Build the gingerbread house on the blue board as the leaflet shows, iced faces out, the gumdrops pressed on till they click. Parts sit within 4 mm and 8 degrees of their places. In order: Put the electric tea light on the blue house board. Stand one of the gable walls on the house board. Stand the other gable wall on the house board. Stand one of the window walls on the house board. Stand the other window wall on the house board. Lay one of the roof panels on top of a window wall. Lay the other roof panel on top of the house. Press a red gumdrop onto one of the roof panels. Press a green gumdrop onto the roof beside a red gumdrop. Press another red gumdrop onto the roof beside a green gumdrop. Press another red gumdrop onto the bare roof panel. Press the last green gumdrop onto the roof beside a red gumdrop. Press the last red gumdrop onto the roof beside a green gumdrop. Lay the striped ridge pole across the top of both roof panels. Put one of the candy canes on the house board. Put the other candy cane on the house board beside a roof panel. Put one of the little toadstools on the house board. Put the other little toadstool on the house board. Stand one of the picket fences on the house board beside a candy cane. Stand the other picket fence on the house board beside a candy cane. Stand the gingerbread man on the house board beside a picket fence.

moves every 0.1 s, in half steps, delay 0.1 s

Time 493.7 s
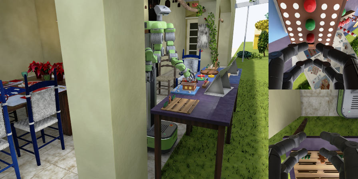C516 R530605701500600499546501589025t518480647i518521647m482520647r482480646e552564773 L649619764565569532536435567014t518512645i518483646m482493646r482508646e606570821

L521428544520548502500m500482500r500517500
L529458559526558501500i500493500
L533484565532562497500i500499500
L533496563534562493500
L533506561536562487500t501501500
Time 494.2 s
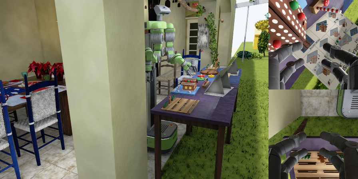C516 R530605702500600499546501589025t518480647i518521647m482520647r482480646e552564773 L655606776575565512560426529037t518526646i518473646m482474646r482525646e606575842

L533512561536560485500
L533516561538558481500
L531516561538556479500
L531520561541554475500
L531522559541552471500e492504604
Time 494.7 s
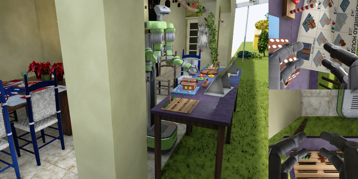C516 R530605701500600499546501589025t518480647i518521647m482520647r482480646e552564772 L663609790584554490549418471037t519526646i518473646m482474646r482526646e605583870

L529526557541548467500e490498598
L529528555543546465500e486496590
L529534553543542463500e482498582
L527534551543540459500e476498569
L525540549545536455500e473498557
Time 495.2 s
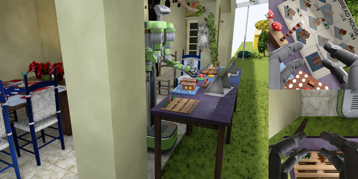C516 R529605701500600499546501589025t518480647i518521647m482520647r482480646e552564772 L671616803589536471505430429037t519526646i518473646m482474646r482526646e602583894

L525544547545534453500
L525548545545530453500
L523552543545526451500
L525552539543522447500
L529550533541518449500
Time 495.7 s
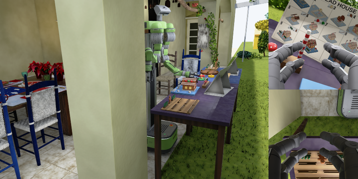C516 R529605701500600499546501589025t518480647i518521647m482520647r482480646e552564772 L678627814589513457462472412037t519526646i518473646m482474646r482526646e594584904

L538538515531512461500
L542524499519506476500
L530510495508502488500
L512502498
hold
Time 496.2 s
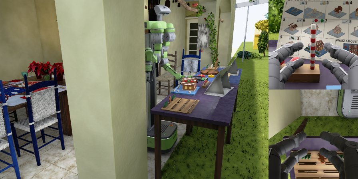C516 R530605701500600499546501589025t518480647i518521647m482520647r482480646e552564772 L686634816587500451451500413037t519526646i518473646m482474646r482526646e590591896

hold
L516498494t500498500i500502500m500502500r500498500
L530498487t500496500i500504500m500504500r500496500
L538498481i500504500
L532500483t500496500i500504500m500504500r500496500
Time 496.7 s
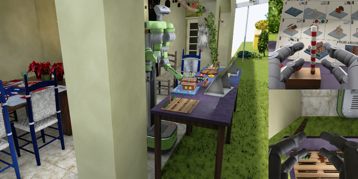C516 R529605701500600499546501589025t518480647i518521647m482520647r482480646e552564772 L690633814587500452452500413032t519524646i518476646m482476646r482524646e591592893

L522498490t500496500i500504500m500504500r500496500
L508498498i500504501m500504501r500496501
Lt500496501i500504501m500504501r500496501
Lt500496500i500505500m500504500r500496500
Lt500496501i500506500m500506500r500495500
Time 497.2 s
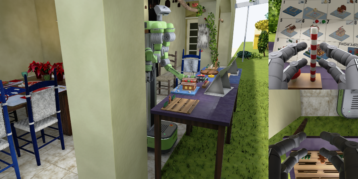C516 R530605701500600499546501589025t518480647i518521647m482520647r482480646e552564772 L693633812588500452452500412022t519518647i518481647m482481647r482518647e593593890

Lt500495500i500506500m500506500r500495500
Lt500495500i500506500m500505500r500495500
Lt500494500i500506500m500506500r500495500
Lt500495500i500503500m500506500r500494500
Lt500497499i500505498m500504498r500496498
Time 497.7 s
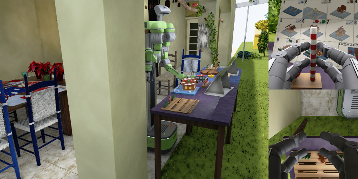C516 R530605701500600499546501589025t518480647i518521647m482520647r482480646e552564772 L693633812588500452452500412009t519512647i518487648m482487647r482513647e593593890

Lt500494496i500512494m500511495r500490495
Lt500490494i500518491m500517491r500484492
Lt500488494i500518491r500483492
Li500516493
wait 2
L500480502
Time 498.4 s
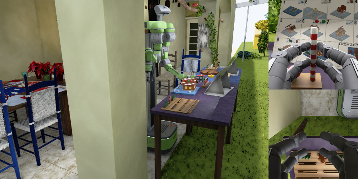C516 R530605701500600499546501589025t518480647i518521647m482520647r482480646e552564772 L693633812588500452452500412007t519512646i518489646m482489646r482512646e593593890

L498462502500500502500
L496446500496498506500
L490442498490498516500
L480448492475498533500
L470460487463494551500
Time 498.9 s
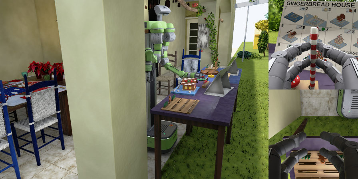C516 R530605701500600499546501589025t518480647i518521647m482520647r482480646e552564772 L693624812588503452453495412007t519512646i518489646m482489646r482511646e591589893

L462468483457490561500
L462470483457486563500e508450520
L464470483457482563500e508472516
L464472481457478563500e510494510
L462474479459474565500e514506500
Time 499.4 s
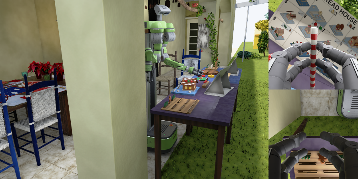C516 R529605701501600499546501589025t518480647i518521647m482520647r482480646e552564772 L684616808584530455477445420007t519511646i518489646m482489646r482511646e591577899

L462476481461470565500
L462476481463466563500
L462478481465462561500
L462480481469458559500
L464484483471452557500
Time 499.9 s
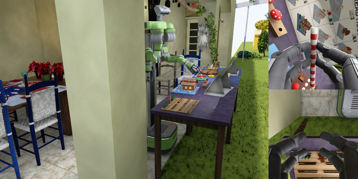C516 R530605701500600499546501589025t518480647i518521647m482520647r482480646e552564772 L673610802571558461533423446007t519511646i518489646m482489646r482511646e596577896

L464488481473448555500
L464492481475446555500
L462496481479444554500
L462500481481440552500
L462504481485436550500
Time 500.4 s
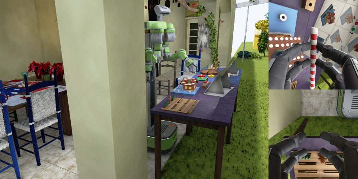C516 R530605701500600499546501589025t518480647i518521647m482520647r482480646e552564772 L663608797552581471582444490007t519511646i518489646m482489646r482511646e602576885

L462504481487436548500
L462502479491434546500
L462502479495432544500
L460502479499432542500
L460502479503432538500
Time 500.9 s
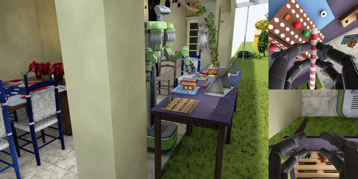C516 R530605701500600499546501589025t518480647i518521647m482520647r482480646e552564772 L652610792528595485587482545007t519511646i518489646m482489646r482511646e608573870

L460506481505432536500
L462510483507434532500
L472524487507450524500
L482532494506470516500
L492524500502486508500
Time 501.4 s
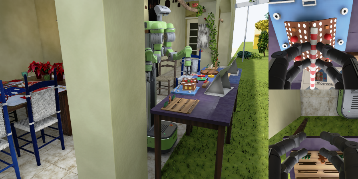C516 R530606701500600499546501589025t518480647i518521647m482520647r482480646e552564772 L642613786504600499551499586007t519511646i518489646m482489646r482511646e613571857

Le504512494
hold
hold
hold
L498504504
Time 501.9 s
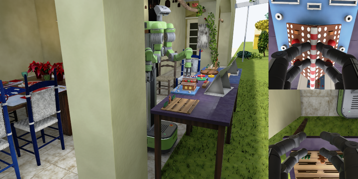C516 R530605701500600499546501589025t518480647i518521647m482520647r482480646e552564772 L641616786500600500546500589007t519511646i518489646m482489646r482511646e613573856

L498508504500500498500
L500512504
L500510502
L500510502
L498510502
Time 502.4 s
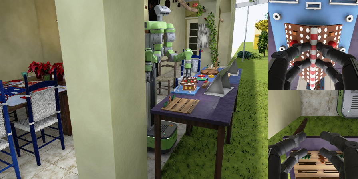C516 R530605701500600499546501589025t518480647i518521647m482520647r482480646e552564772 L641618786501600500546499589007t519511646i518489646m482489646r482511646e613574856

hold
L500498502
L500498502
hold
L498500504
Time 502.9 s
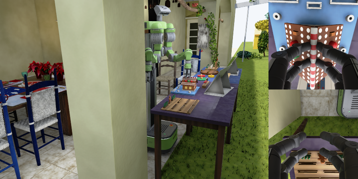C516 R530606701500600499546501589025t518480647i518521647m482520647r482480646e552564772 L641619786501600500546500589007t519511646i518489646m482489646r482512646e613575856

hold
hold
L500490504
L500484504498500498500
L500486504
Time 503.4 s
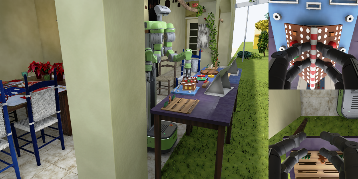C516 R530605701500600499546501589025t518480647i518521647m482520647r482480646e552564772 L640618786501600500546500589007t519511646i518489646m482489646r482512646e613574856

hold
L500498502
hold
hold
L500504502
L502508502
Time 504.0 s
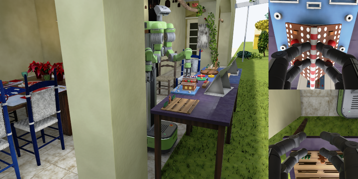C516 R530605701500600499546501589025t518480647i518521647m482520647r482480646e552564772 L641617786502600499546500589007t519511646i518489646m482489646r482511646e613574857

L500510502
L500510502
L500510502
L500510502
L500498504
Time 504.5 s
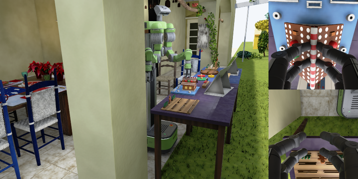C516 R530605701500600499546501589025t518480647i518521647m482520647r482480646e552564772 L641619786502600499546500589007t519511646i518489646m482489646r482512646e613575857

hold
hold
L500500502
hold
hold
L500492504498502498500
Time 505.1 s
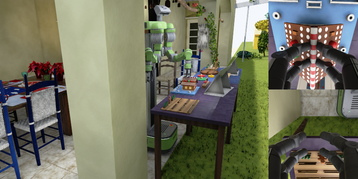C516 R530605701500600499546501589025t518480647i518521647m482520647r482480646e552564772 L641619786502600499546500589007t519511646i518489646m482489646r482512646e613575857

L500484504
L498486504
hold
hold
hold
L500502502
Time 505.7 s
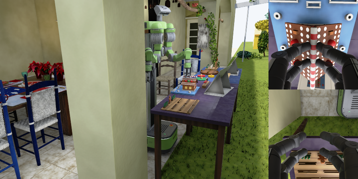C516 R530605701500600499546501589025t518480647i518521647m482520647r482480646e552564772 L641617787503600498547500589007t519511646i518489646m482489646r482512646e612574857

L500506502500498502500
L500508502
L500510502
L500510502
L500510502
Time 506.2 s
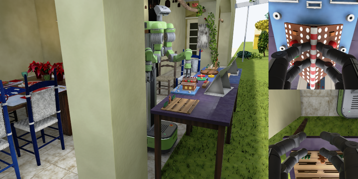C516 R530605701500600499546501589025t518480647i518521647m482520647r482480646e552564772 L641619786502600499546501589007t519511646i518489646m482489646r482512646e613575857

L500498504
hold
hold
hold
hold
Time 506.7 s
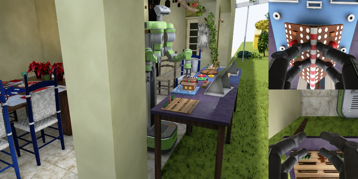C516 R530605701500600499546501589025t518480647i518521647m482520647r482480646e552564772 L641619786502600499546501589007t519511646i518489647m482489646r482512646e613575857

hold
L500492502
L500484502502500500500
hold
hold
hold
